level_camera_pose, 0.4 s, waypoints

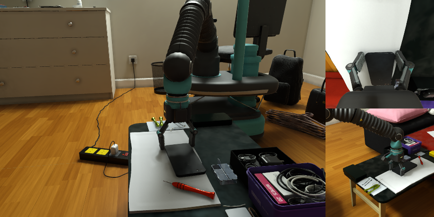R 38 335 642, 0 100 0, 98 0 19, 79. Camera 350, -1 32 95, 100 2 0
R509584411500600500598500519079

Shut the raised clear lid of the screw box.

R510582411500600500598500519093
